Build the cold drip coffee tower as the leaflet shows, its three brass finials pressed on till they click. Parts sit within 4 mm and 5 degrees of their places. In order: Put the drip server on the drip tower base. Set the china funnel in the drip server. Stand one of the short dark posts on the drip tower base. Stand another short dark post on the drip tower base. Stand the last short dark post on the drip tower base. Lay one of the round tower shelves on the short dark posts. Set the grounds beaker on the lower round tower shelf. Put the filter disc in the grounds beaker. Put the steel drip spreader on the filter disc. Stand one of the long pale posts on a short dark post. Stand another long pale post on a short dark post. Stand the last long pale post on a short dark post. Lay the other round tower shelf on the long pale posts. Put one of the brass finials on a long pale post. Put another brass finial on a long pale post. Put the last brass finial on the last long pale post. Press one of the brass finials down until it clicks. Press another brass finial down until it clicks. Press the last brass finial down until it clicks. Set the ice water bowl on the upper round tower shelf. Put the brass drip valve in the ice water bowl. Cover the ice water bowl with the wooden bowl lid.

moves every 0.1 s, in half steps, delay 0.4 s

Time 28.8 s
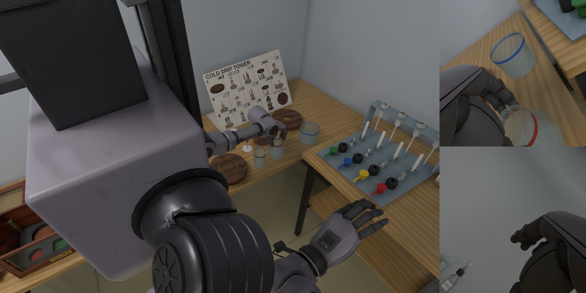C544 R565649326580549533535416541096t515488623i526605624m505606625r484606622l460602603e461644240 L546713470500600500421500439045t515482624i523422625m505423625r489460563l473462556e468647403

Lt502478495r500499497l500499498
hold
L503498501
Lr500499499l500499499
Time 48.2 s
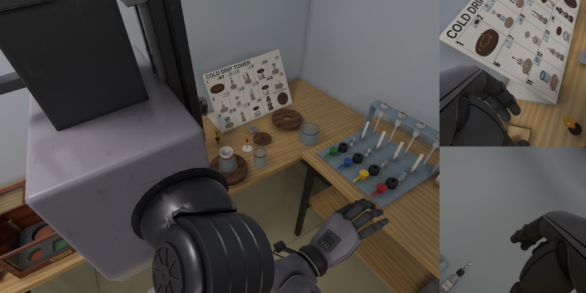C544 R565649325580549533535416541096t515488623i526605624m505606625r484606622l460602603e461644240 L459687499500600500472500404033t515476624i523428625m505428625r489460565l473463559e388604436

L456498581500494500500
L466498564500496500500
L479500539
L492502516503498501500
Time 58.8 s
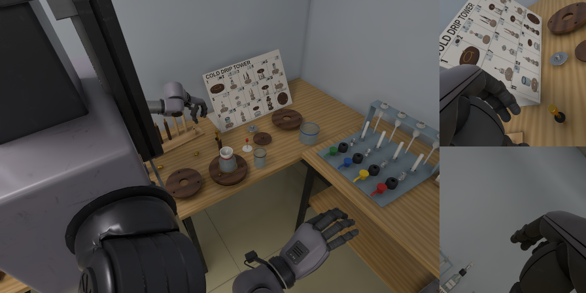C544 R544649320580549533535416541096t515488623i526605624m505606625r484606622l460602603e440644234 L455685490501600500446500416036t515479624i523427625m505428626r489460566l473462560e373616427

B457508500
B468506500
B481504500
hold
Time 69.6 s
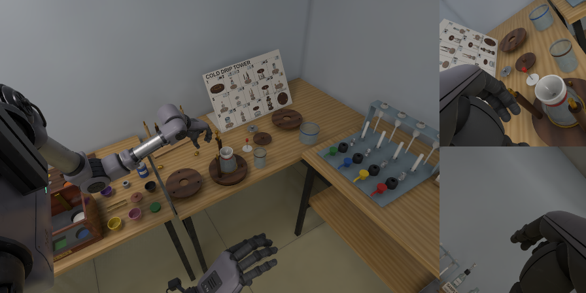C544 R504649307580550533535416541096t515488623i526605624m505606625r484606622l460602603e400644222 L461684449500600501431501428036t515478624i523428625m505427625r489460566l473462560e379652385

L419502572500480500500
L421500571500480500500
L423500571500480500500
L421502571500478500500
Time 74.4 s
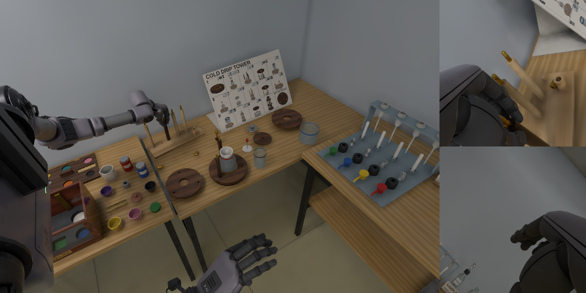C544 R504649307580549533535416541096t515488623i526605624m505606625r484606622l460602603e400644222 L417693496500600500466500406010t515465624i522440625m505439625r488458556l473461552e354632412

L605492461500522500500
L600490463500520500500
L592492466500518500500
L583494470499516498500
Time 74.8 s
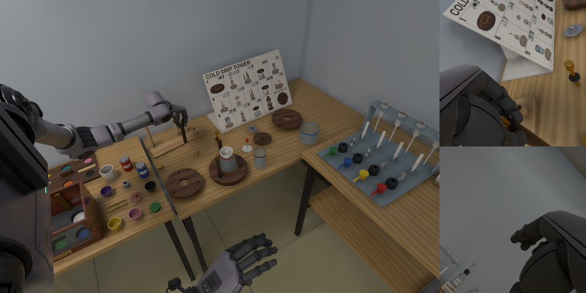C544 R504649307580549533535416541096t515488623i526605624m505606625r484606622l460602603e399644222 L439692489500600500451500413010t515465624i522440625m505439625r488457555l472460551e370640408

L582494468500514500500
L587492464500516500500
L591492458500518500500
L595494452502520499500
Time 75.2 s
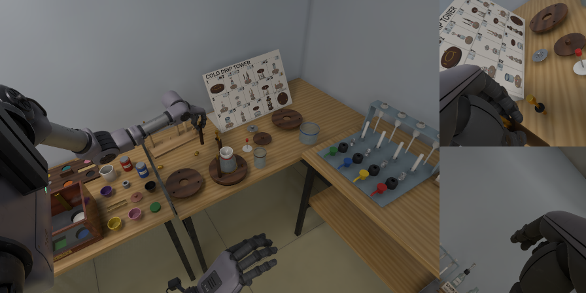C544 R504649307580549533535416541096t515488623i526605624m505606625r484606622l460602603e399644222 L461691481500600500438500422010t515465624i522440625m505439625r488457555l472460551e388642403

L591496443502522499500
L585500433499524498500
L569506422499524498500
L556510414500524500500
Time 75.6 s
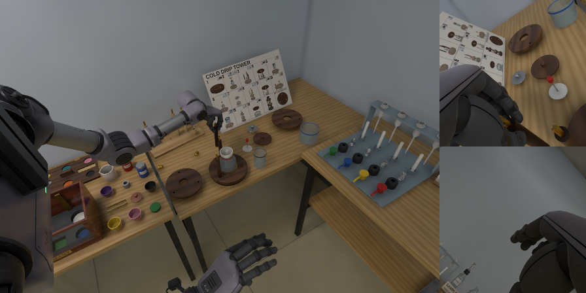C544 R504649307580549533535416541096t515488623i526605624m505606625r484606622l460602603e399644222 L479689473500600500429500430010t515465624i522440625m505439625r488457555l472460551e404641399

L538512424500520500500
L528510441500516500500
L514506471500510500500
L504502490
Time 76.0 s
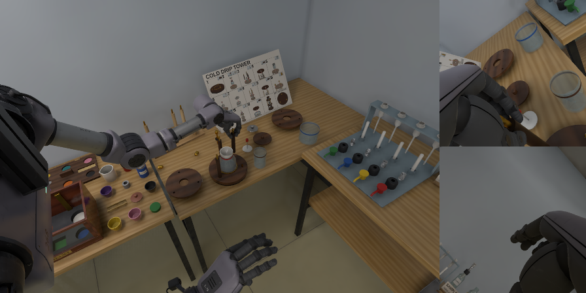C544 R504649307580549533535416541096t515488623i526605624m505606625r484606622l460602603e400644222 L498689459501600500418501443010t515465624i522440625m505439625r488457555l472460551e416639392

hold
hold
L499512503489500500500
L497524503483500501500
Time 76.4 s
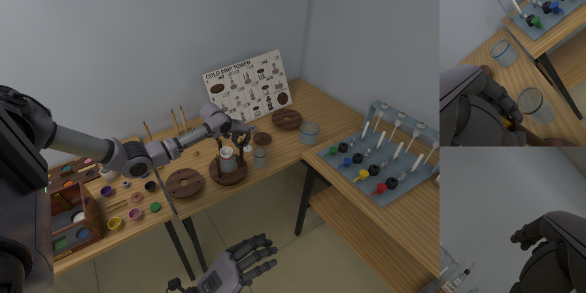C544 R504649307580549533535416541096t515488623i526605624m505606625r484606622l460602603e400644222 L504691446500600501411501454010t515465624i522440625m505439625r488457555l472460551e419640385

L498526505487500501500i499508497l500499500
L500520500i499507498
L499514498
Lt501485495i499508497
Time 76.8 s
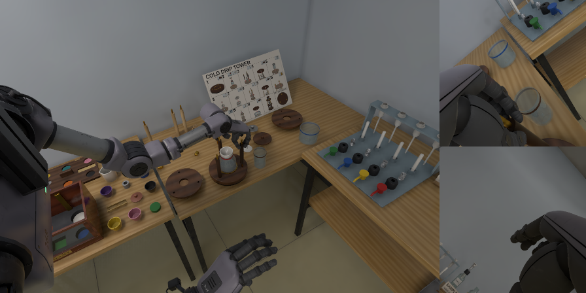C544 R504649307580549533535416541096t515488623i526605624m505606625r484606622l460602603e400644222 L504692446500600497411499454010t515465624i522440625m505439625r488457555l472460551e419640386

Lt501483494i499509497m500508497
Lt502481493i499509496m500509497
L496510495
L496500495
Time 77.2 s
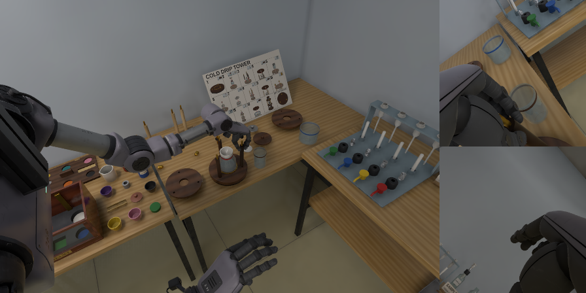C544 R504649307580549533535416541096t515488623i526605624m505606625r484606622l460602603e400644222 L504695447501600492411497454009t515465624i522441625m505440625r488457555l472460551e421638389

L496488495
L498480496
L500476500t501488496i500506498m500506498
L501484502
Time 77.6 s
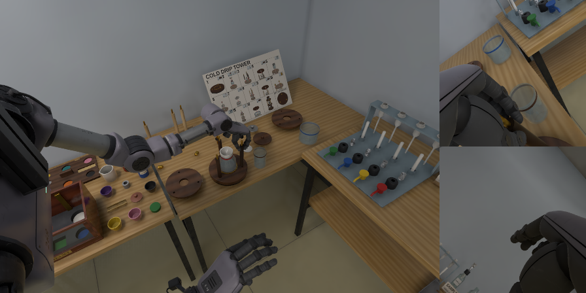C544 R504649307580549533535416541096t515488623i526605624m505606625r484606622l460602603e400644222 L504695447500600492411497454009t515464624i522441624m505440625r488457555l472460551e421638389

hold
Lm500507497
hold
L500500500502500499500
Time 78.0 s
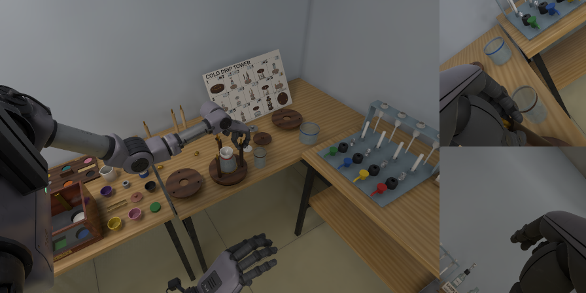C544 R504649307580549533535416541096t515488623i526605624m505606625r484606622l460602603e400644222 L504692446500600492411496454009t515464624i522441624m505439625r488457555l472460551e420639388

L501502497514500497500
L501502493524500495500
L501502493518500497500t501486495i499507498
Lt501488496
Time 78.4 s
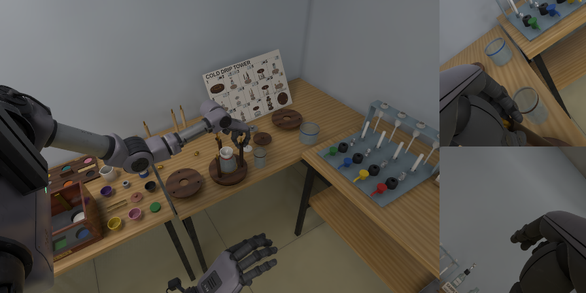C544 R504649307580549533535416541096t515488623i526605624m505606625r484606622l460602603e400644222 L504691447500600492411496454009t515465624i522441625m505439625r488457555l472460551e420639389

hold
hold
L499514498
L497526499
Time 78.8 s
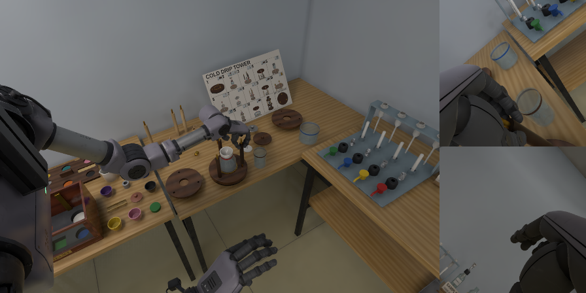C544 R504649307580550533535416541096t515488623i526605624m505606625r484606622l460602603e400644222 L504692446502600503411504454009t515464624i522441625m505439625r488457555l472460551e418642384

L498526501
L500520500
L502510499
hold
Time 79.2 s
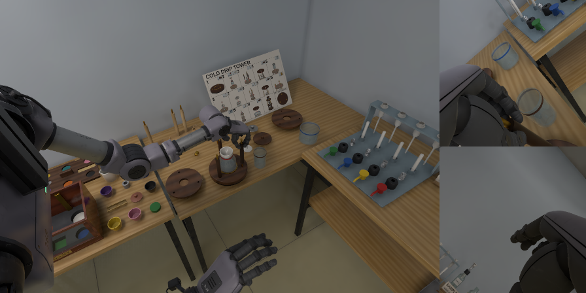C544 R504649307580549533535416541096t515488623i526605624m505606625r484606622l460602603e400644222 L504692446502600504411504454009t515465624i522441625m505439625r488457555l472460551e418642384

hold
hold
L500508500
L500516500t501491497i500505498m500505498
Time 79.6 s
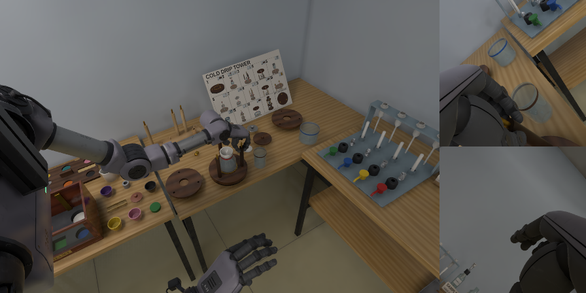C544 R504649307580549533535416541096t515488623i526605624m505606625r484606622l460602603e400644222 L504697446502600504411504454009t515465624i522441625m505439625r488457555l472460551e418642384

L500514500t500497499i500502499m500502499
Lt500501500i500499500m500499500
hold
Li500499500m500499500
Lt500501500i500499500m500499500
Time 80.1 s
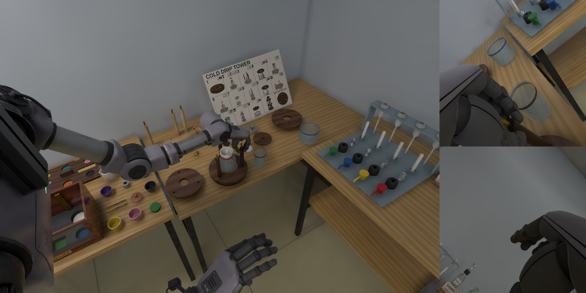C544 R504649307580549533535416541096t515488623i526605624m505606625r484606622l460602603e400644222 L504699446502600504411504454010t515465624i522441625m505439625r488457555l472460551e419641384

Lt500503500i500497500m500497500
Lt500505500i500495500m500495500
Li500497500m500497500r500501502l500501501
Li500498500r500501505l500501504
L500494500r500503506l500501504
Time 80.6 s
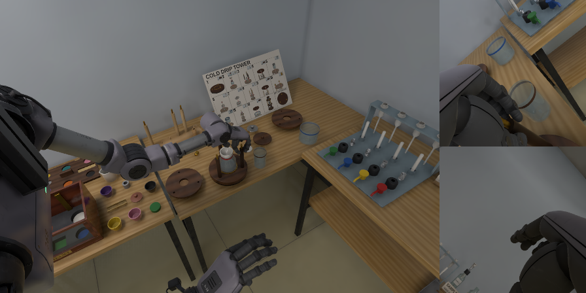C544 R504649307580549533535416541096t515488623i526605624m505606625r484606622l460602603e400644222 L504699446502600504411504454014t515467624i522439625m505437625r488457555l472460551e419641384

L500468500t500501500i500499500r500502506l500501505
L496440502t500503501i500498501m500498500r500501505l500501504
L474434504501504502500t500506501i501494501m500495500r500500504l500501504
L448450506499508503500t500509500i501491500m500492500l500501502
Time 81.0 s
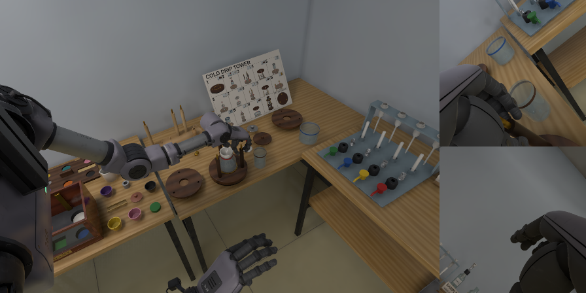C544 R504649307580549533535416541096t515488623i526605624m505606625r484606622l460602603e400644222 L504699446502600504411504454022t515471624i522435625m505434625r488458559l472461553e419641384

L422482510499512503500t500510500i501490500m500490500
L406510513499516503500t500511500i501489500m500489500
L399524513499518503500t500511500i501489500m500489500
L399524511501518502500t500512500i501489500m500489500
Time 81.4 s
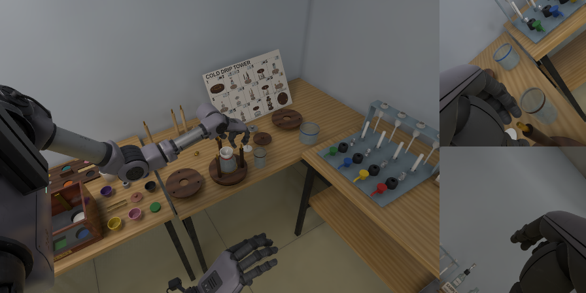C544 R504649307580549533535416541096t515488623i526605624m505606625r484606622l460602603e400644222 L500688447502600504410504456030t515476625i522430626m505430625r489460565l473462559e416643384

L399526507501518502500t500510500i501491500m500491500
L401526502499520503500t500507500m500494500
L399526496499522503500
L400526489498524501500
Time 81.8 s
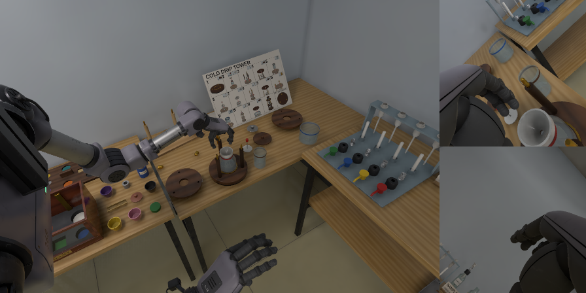C544 R504649307580550533535416541096t515488623i526605624m505606625r484606622l460602603e400644222 L480689449501600504406502466058t515489625i524416626m505416625r489460566l473462559e398648388

L402530478496528502500
L405530470496532502500
L413528462496534502500
L415528457496534502500
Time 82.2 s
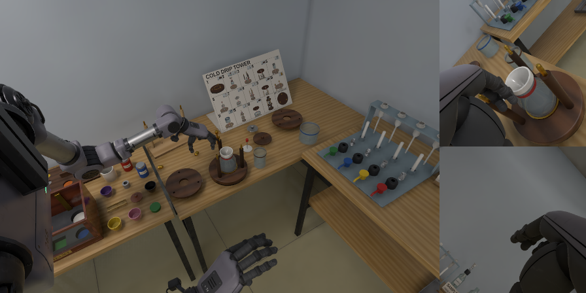C544 R504649307580549533535416541096t515488623i526605624m505606625r484606622l460602603e400644222 L459695449500600505402501481073t515498625i524409626m505409625r489460566l473462559e374648394

L418530454496534500500
L423534456496532500500
L446540468496524500500
L472542484496514502500
